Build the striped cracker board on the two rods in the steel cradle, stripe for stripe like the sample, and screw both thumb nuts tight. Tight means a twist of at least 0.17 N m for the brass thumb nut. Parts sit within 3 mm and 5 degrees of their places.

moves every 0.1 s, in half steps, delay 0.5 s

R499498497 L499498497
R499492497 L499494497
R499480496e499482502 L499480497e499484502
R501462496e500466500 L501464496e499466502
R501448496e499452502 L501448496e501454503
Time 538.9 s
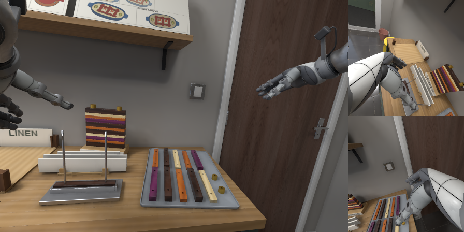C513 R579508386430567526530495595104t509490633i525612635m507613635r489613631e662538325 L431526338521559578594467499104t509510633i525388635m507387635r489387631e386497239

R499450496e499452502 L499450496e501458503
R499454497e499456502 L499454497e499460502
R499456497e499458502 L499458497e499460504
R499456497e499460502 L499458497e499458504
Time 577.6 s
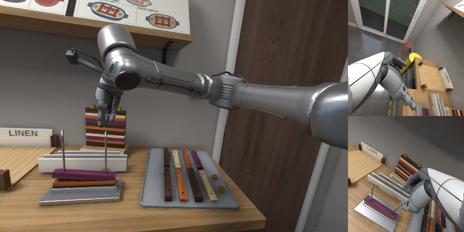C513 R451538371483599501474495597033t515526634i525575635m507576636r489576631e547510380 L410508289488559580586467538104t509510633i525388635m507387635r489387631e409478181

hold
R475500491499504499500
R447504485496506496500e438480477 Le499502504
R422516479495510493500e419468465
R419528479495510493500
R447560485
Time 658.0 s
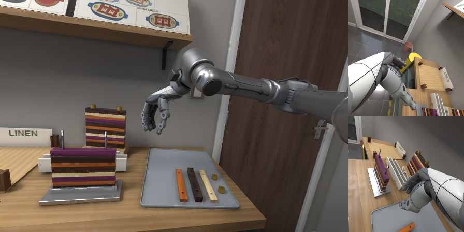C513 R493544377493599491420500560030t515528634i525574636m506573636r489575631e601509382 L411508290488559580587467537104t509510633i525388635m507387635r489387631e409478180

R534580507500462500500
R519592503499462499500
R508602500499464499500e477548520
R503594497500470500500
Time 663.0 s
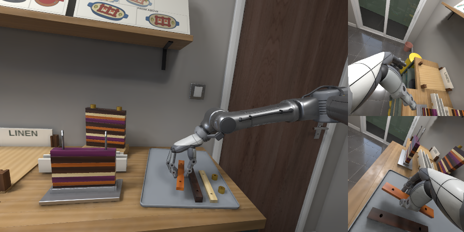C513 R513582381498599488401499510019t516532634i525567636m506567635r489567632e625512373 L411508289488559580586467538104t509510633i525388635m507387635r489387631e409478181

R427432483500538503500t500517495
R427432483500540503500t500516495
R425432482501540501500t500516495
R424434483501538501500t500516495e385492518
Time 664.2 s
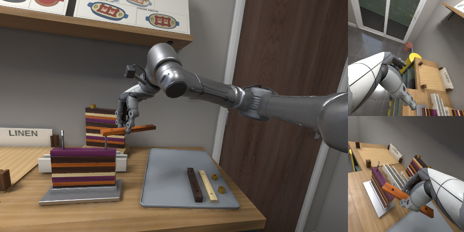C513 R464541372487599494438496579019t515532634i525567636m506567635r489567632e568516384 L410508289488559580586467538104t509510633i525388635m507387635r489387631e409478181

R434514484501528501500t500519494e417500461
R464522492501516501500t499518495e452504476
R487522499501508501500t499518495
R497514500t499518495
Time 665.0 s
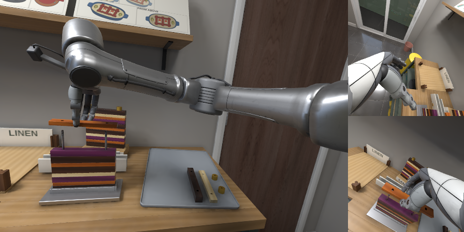C513 R435540366484599501477495597019t515532634i525567636m506567635r489567632e531515372 L410508289488559580586467538104t509510633i525388635m507387635r489387631e409478181

Rt499517495m500497499
Rt499517495
Rt499517495
Rt499517495
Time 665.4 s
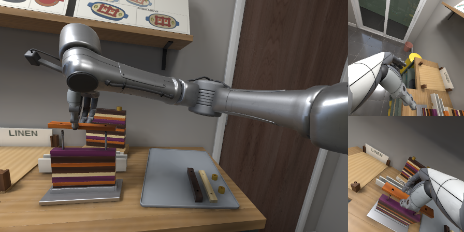C513 R434541366484599501477495597019t515532634i525567636m506567635r489567632e530515372 L410508289488559580586467538104t509510633i525388635m507387635r489387631e409478180

Rt499517495
Rt499517495
R506498500t499517495
Rt499517495
Rt499517495
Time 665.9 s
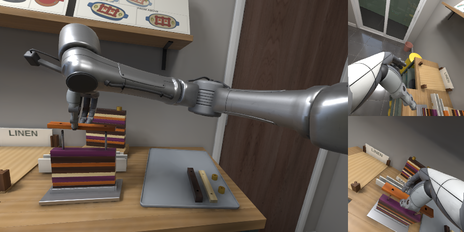C513 R434541366484599501477495597019t515532634i525567635m507567635r489567632e530515372 L410508289488559580586467538104t509510633i525388635m507387635r489387631e409478181

R504498501t499517495
Rt499517495
Rt499517495
R503500500500502500500t499517495i499492498
R503504500499504499500t498517495e499492499
R504508501t498516495e501486501
R504508501t498516495i499491497e503484503
R503508500t498516495e501490501
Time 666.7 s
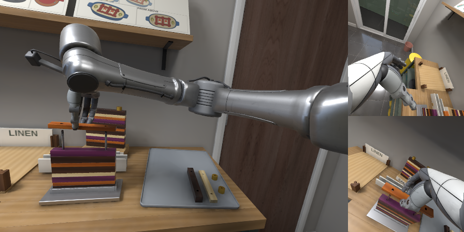C513 R435541366484599501477495597019t515532634i525567635m507567635r489567632e530516372 L410508289488559580586467538104t509510633i525388635m507387635r489387631e409478181

R503508500t498516495i499492497
R504510501499502501500t498516495
R506508500t498517495
R504508498500502500500t498518494i498491497
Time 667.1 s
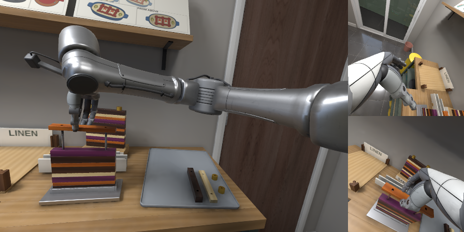C513 R435543366484599501479496598019t515532634i525567636m507567635r489567632e531513372 L410508289488559580586467538104t509510633i525388635m507387635r489387631e409478181

R504508498t499519494m500496498
R503508500t499519494i499490497
R503508500501496501500t498519494r500496498
R503508500t499520494i499489497
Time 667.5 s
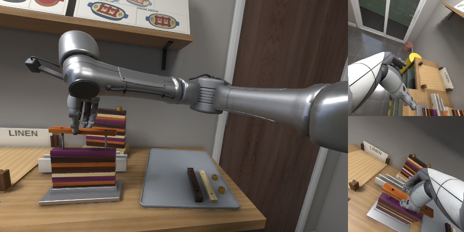C513 R435545367484599500480496598019t515532634i525567635m507567635r489567632e531513372 L410508289488559580586467538104t509510633i525388635m507387635r489387631e409478181

R504508498500498500500t499520494m499495499
R504506498t498520494r500497499
R503504500t498519494
Rt498518494i499490496m500496498
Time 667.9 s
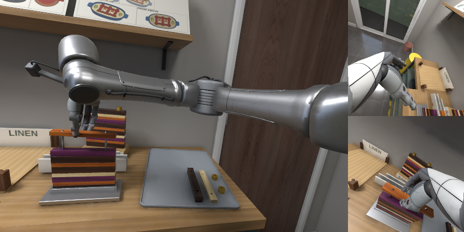C513 R435547366484599501479496598019t516532634i525567635m507567634r489567632e531515372 L410508289488559580586467538104t509510633i525388635m507387635r489387631e409478181

Rt498517495i499491497
Rt498517495
R503506500497500497500t498518495
R500520503493502493500t498519494
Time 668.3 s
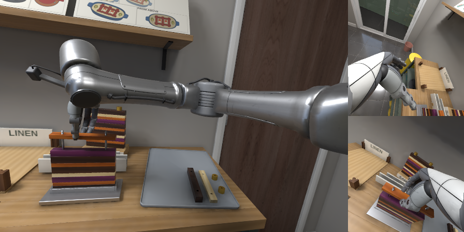C513 R435549366484599501478496598019t516532634i525567636m506567635r489567631e531516373 L410508289488559580586467538104t509510633i525388635m507387635r489387631e409478180

R499532504493502493500t498519494i498490497
R500536503t498519494
R503532500499500499500t499510498i499495499m500498500r500498499
R504522498t500500501i501500500m500499500r501500500
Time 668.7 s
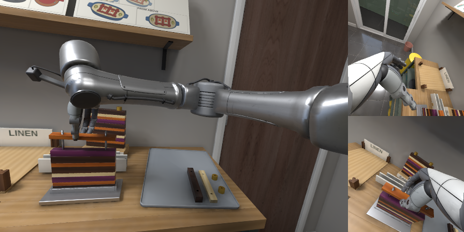C513 R435549366484599501478496598019t515532634i526567635m506567635r489567631e531516373 L410508289488559580586467538104t509510633i525388635m507387635r489387631e409478180

R503514500t500499500i501500500m500501500r500501500
Ri500501500r500501500
Rt500500499i500501500m500502500r499502500
Ri500502500m500502500r500502500
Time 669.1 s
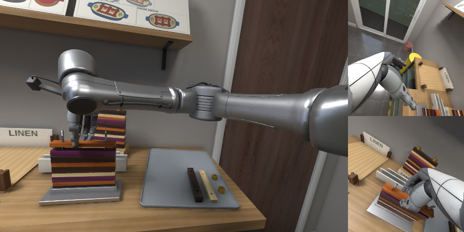C513 R435557367488599497479501598019t515532634i525567636m506567635r489567631e531520372 L410508289488559580586467538104t509510633i525388635m507387635r489387631e409478181

Rt499496500i500504500m500504500r500504500
Rt499496500
Rt500497500i500503500r500503500
Rt500501500i500502500m500502500r500503500
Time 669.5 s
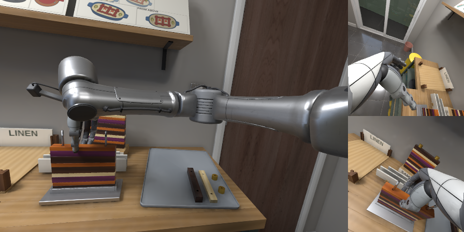C513 R434559367488599496479501598023t515529634i526569636m506569635r488569631e531521372 L410508289488559580586467538104t509510633i525388635m507387635r489387631e409478181

R506482500t500501500
R504454501r500502500e494470500
R504422501e494454500
R507402501e494440500
R530412508500492500500t500501500m500499500r500499500e524440516 Le499502504
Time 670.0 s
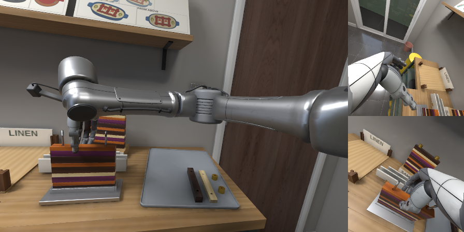C513 R434559367488599496479501598030t515526634i526572636m506572635r489572631e531521372 L410508289488559580586467538104t509510633i525388635m507387635r489387631e409478181

R565446526500478500500e574462537
R593478540500468500500e613488550
R606494549500464500500
R607500545500464500500
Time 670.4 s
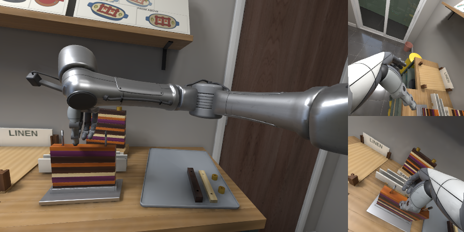C513 R435548367488599497479501598031t515527634i526574636m506574635r489575631e530512372 L410508289488559580586467538104t509510633i525388635m507387635r489387631e409478180

R609510541499464499500
R605516535499462499500
R605524532499462499500
R606534528500464500500e643498496
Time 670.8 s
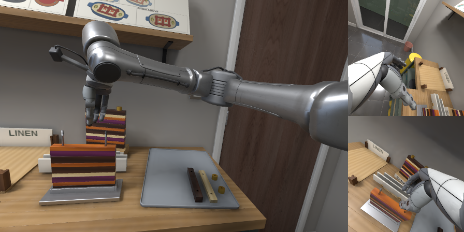C513 R448538372488599496464500593029t515528634i526574636m506573635r489574631e551507381 L410508289488559580586466537104t509510633i525388635m507387635r489387631e409478181

R606542522499464501500
R604548515497464500500
R600554511499464499500
R597556509500464500500
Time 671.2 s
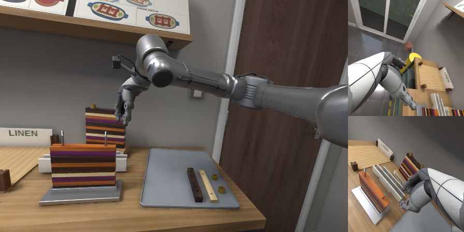C513 R470540381491599493440500580029t515528634i526574636m506573635r489574631e580509385 L410508289488559580586467537104t509510633i525388635m507387635r489387631e409478180

R597558509499464501500
R598558507497464500500
R598558507499464499500
R597558509500466500500
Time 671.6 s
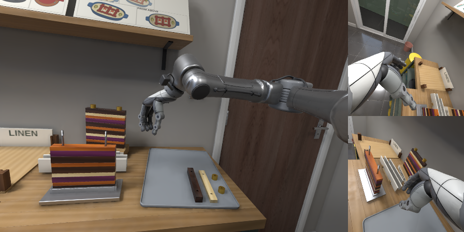C513 R491549385492599491422500562029t515528634i526574636m506573635r489574631e607507380 L411508289488559580587467537104t509510633i525388635m507387635r489387631e409478180

R597558509500470500500
R597558506499472499500
R595558504499472499500
R586556499499470499500
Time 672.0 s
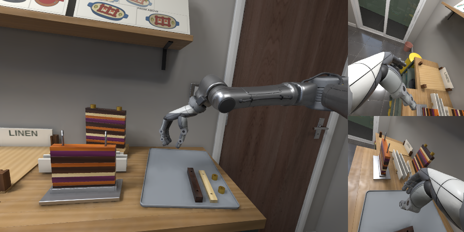C513 R511561386495599489408500540029t515528634i526574636m506573635r489574631e627500371 L411508290488559580587467537104t509510633i525388635m507387635r489387631e409478180

R572548494499466499500
R547540486500468500500
R523534480500478500500
R508526483499488499500
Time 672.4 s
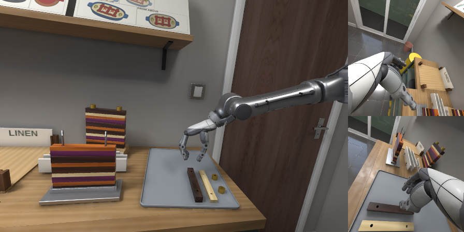C513 R528572388497599489402500521029t515528634i526574636m506573635r489574631e634494364 L411508290488559580587467537104t509510633i525388635m507387635r489387631e409478181

R502516486499494499500
R501508493
R501504496
R501500496
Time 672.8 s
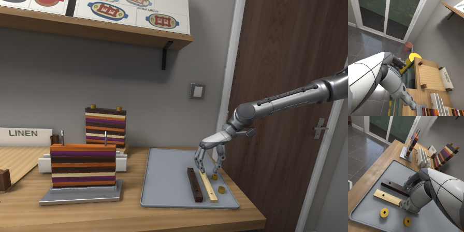C513 R543583387499599488400499499029t515528634i526574636m506573635r489574631e637491361 L411508290488559580587467538104t509510633i525388635m507387635r489387631e409478181

hold
R500498497501498499500
hold
R501498499500500500500
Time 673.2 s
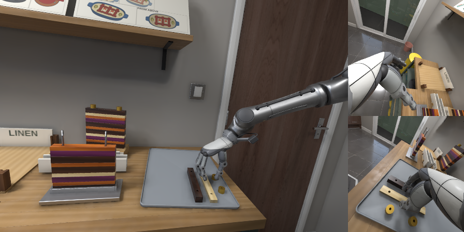C513 R544587385500599488400499493029t515528634i526574636m506573635r489574631e637493362 L411508290488559580586467538104t509510633i525388635m507387635r489387631e409478181

hold
hold
R500510497
R498522496
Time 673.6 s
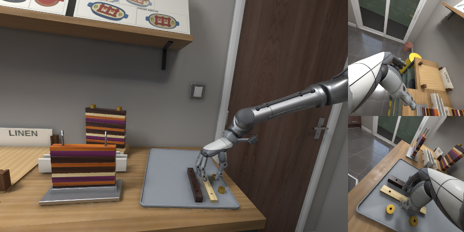C513 R544588385501599488400500493029t515528634i526574636m506573635r489574631e637493362 L411508290488559580586467538104t509510633i525388635m507387635r489387631e409478181

R500526497
R500522497
R493512496
R483502495
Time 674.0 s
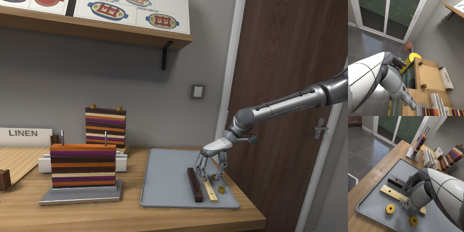C513 R545588385501599488400500493029t515528634i526574636m506573635r489574631e637494363 L411508290488559580586467538104t509510633i525388635m507387635r489387631e409478181

R481498497i499499500
Rm500501501
R506498500
R515498498
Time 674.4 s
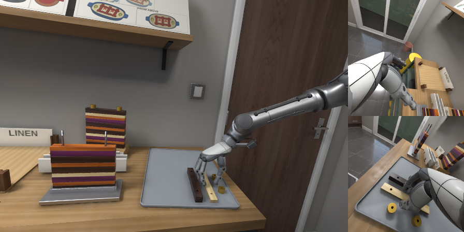C513 R544593385501599487400500493029t515528634i526574636m506573635r489574631e636497364 L411508290488559580586467538104t509510633i525388635m507387635r489387631e409478181

R513502498
R507504498
R501508499
R499510499
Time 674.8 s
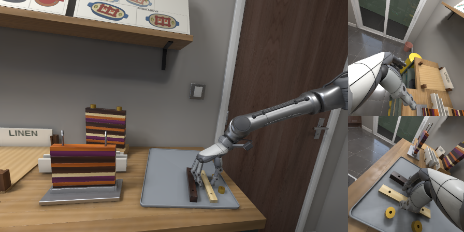C513 R541593384501599488400500493029t515528634i525573636m506573635r489574631e635498365 L410508290488559580586467538104t509510633i525388635m507387635r489387631e409478181

R500508497
hold
hold
Rt500502500i500497500m500498500r500498500
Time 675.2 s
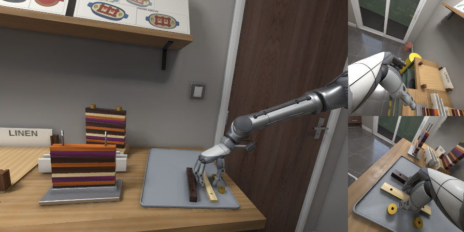C513 R543594384501599488400500493029t515528634i525573636m506574636r489574631e636498364 L411508290488559580587467538104t509510633i525388635m507387635r489387631e409478181

R501500499t501505500i500494500m500495500r500495500
Ri500494500r500495500
Rt501504500m500495500r500495500
Rt500505499i500495499m500499500r500495500
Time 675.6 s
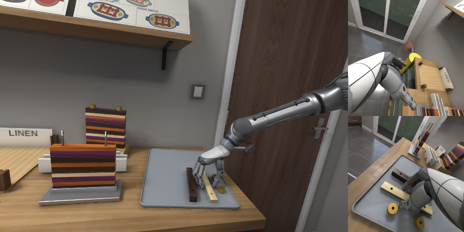C513 R543595384501599488400500493029t515528634i525573636m506573635r489574631e635499365 L411508290488559580586467538104t509510633i525388635m507387635r489387631e409478181

Rt502518494i499490496m500497498r500495500
Rt503528490i498485494m500495497r500496499
Rt502525491i498487495m500495498r500495498
Rt502523492i498485495
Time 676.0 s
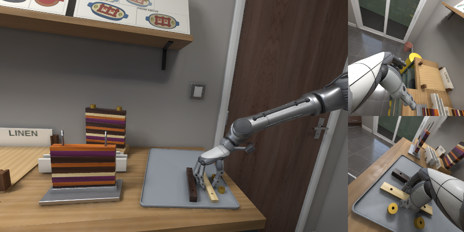C513 R543595385501599488400500493022t515531634i525568636m506569635r489569631e635499365 L410508290488559580586467538104t509510633i525388635m507387635r489387631e409478181

Rt502523492m500495499
Rt502523492r500496499
Rt502522493i499486496
Rt502521493i499487496m500496499
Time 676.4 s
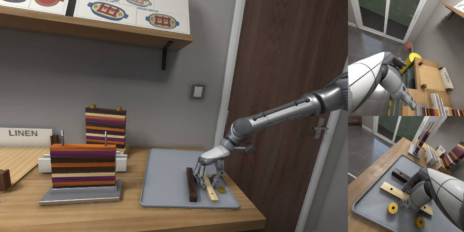C513 R543595385501599488400500493019t516532634i525567635m507568634r488568632e635499365 L411508290488559580586467538104t509510633i525388635m507387635r489387631e409478181

R500498497t501520494
R498498496t501518494i498488496m499497499
Rt501517495i498489496
Rt501516495i498490497
Rt501516495m500498499
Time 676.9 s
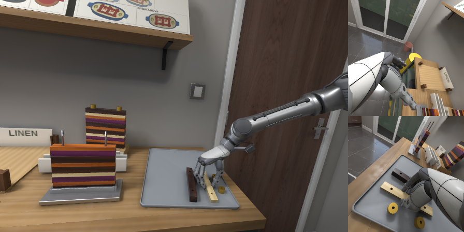C513 R543595385501599488400500493019t516532634i525567636m507568635r488567632e635499365 L411508290488559580586467538104t509510633i525388635m507387635r489387631e409478181

Rt501516495
R500482500t501517495
R500452500t501518495i499489496m500497499
R499424504501510501500t501518494
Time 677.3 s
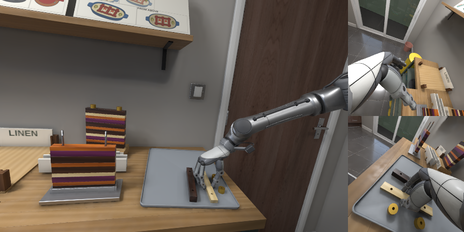C513 R543595384501599488400500493019t516532634i525567636m506568635r488567632e635499365 L411508290488559580586467538104t509510633i525388635m507387635r489387631e409478181

R496408513501522501500t501518494
R485408516499532501500t501519494
R465418512499538501500t501520494i499488496
R442432505499538501500t501521494
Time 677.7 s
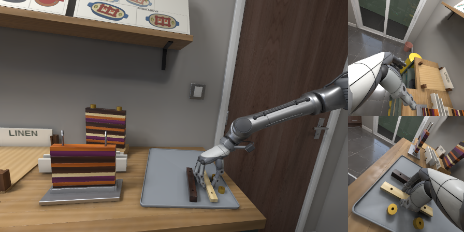C513 R543593385501599488400500493019t516532634i525567636m506568635r488567632e635498365 L411508290488559580586467538104t509510633i525388635m507387635r489387631e409478181

R419438498500536503500t501521494m500496499r501495498
R405442493500534503500t501520494i498488496
R397446489500530503500t501519494m500497499e455550548
R396452487500530503500t501518494i498489496r500496498
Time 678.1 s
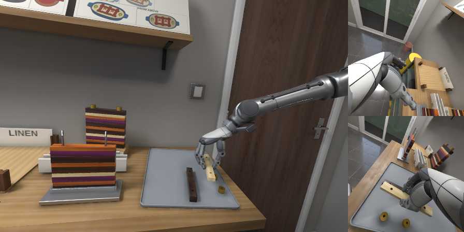C513 R539574388498599488401499514019t516532634i525567635m506568635r488567632e638487359 L411508289488559580586467538104t509510633i525388635m507387635r489387631e409478181

R397454486503534503500t501518495i498489497
R397456486503536503500t501517495i499490497m500498499r500497499
R396454485500536503500t501517495
R393454485500534503500t501517495
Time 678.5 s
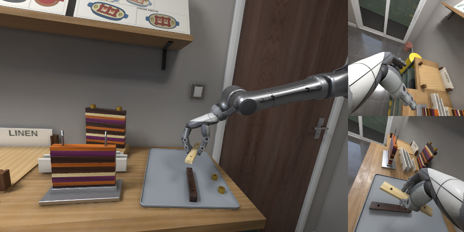C513 R521562387494599488407499537019t516532634i525567635m506568635r489567632e633494366 L411508290488559580586467538104t509510633i525388635m507387635r489387631e409478181

R394456483501534501500t500517495
R396456482501534501500t500517495e360522533
R396456482501534501500t500517495e355508524
R395460479501534501500t500517495
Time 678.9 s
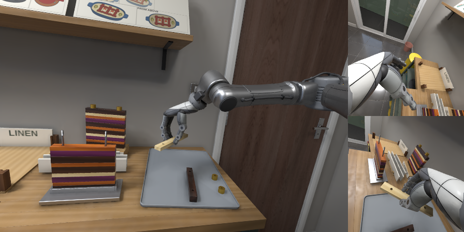C513 R499552385490599491419497559019t516532634i525567636m506568635r489567631e615506377 L411508290488559580586467538104t509510633i525388635m507387635r489387631e409478181

R395466473501534501500t500517495
R396472466501534501500t501516495
R397480459501536501500t501516495
R399490450500538500500t501516495
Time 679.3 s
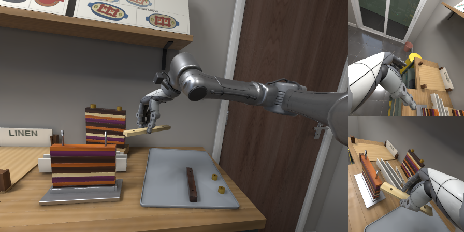C513 R477543383487599493436496577019t516532634i525567636m506568635r489568632e588511384 L410508290488559580586467538104t509510633i525388635m507387635r489387631e409478181

R402496445501536501500t501517495e356496454
R419508449501530501500t501518495e383498454
R448520465501520501500t501518494e423506466
R473524482500510500500t501518494
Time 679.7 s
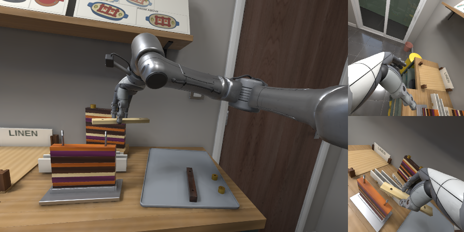C513 R458537378484599497455496589019t516532634i525567636m506568635r489568632e565511384 L410508290488559580586467538104t509510633i525388635m507387635r489387631e409478181

R491518492500504500500t501518495
R497508497t501518494i498489496r500496498
R500504497500502500500t501518494
Rt501518494
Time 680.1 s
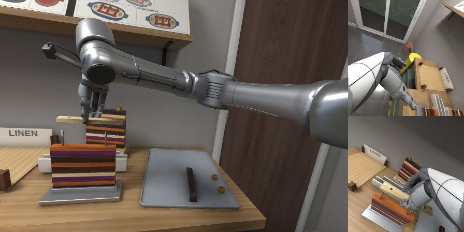C513 R438538368483599501478495597019t516532634i525567636m506568635r489568632e534510374 L410508289488559580586467538104t509510633i525388635m507387635r489387631e409478181

Rt501519494i499488496m500497499r500497499
R503500500t501520494
Rt501521493i498487496
Rt501521493
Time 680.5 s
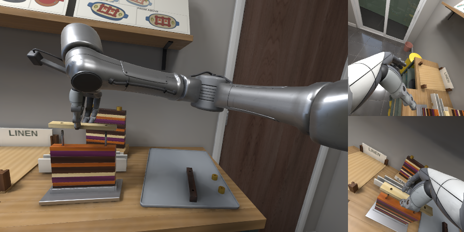C513 R436541367484599501481496598019t516532634i525567636m506568635r489567631e531512373 L410508289488559580586467538104t509510633i525388635m507387635r489387631e409478181

Rt501520493
Rt501520494
Rt501520494i499487496
Rt501520494
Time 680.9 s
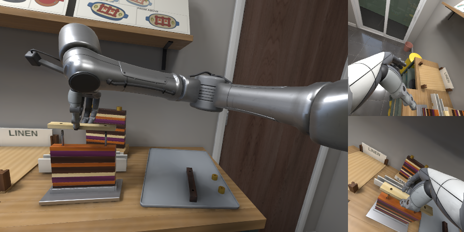C513 R436541367484599501481496598019t516532634i525567636m507568635r489568631e531512372 L410508289488559580586467538104t509510633i525388635m507387635r489387631e409478180

R506496500t501519494
Rt501519494i498488496
R504498501t501518494
Rt501518494
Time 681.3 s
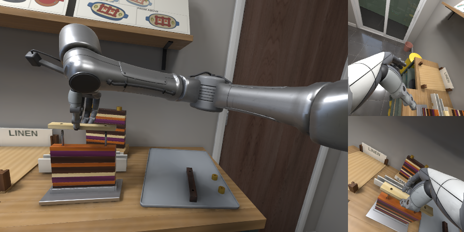C513 R436541367484599501481496598019t516532634i524567636m507568635r489568631e531512372 L410508289488559580586467538104t509510633i525388635m507387635r489387631e409478180

Rt501518494i499489496
Rt501518494i499488496
R506502500500500503500t501519494
R506508500499500504500t501520494
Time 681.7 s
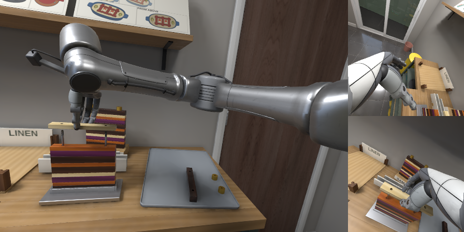C513 R436541367484599501481496598019t516532634i525567636m507568635r489568631e531512373 L410508289488559580586467538104t509510633i525388635m507387635r489387631e409478180

R504510501t501520494
R504510501t501520494
R503508500t501520494
R503508500t501519494
R503508500500502500500t501519494
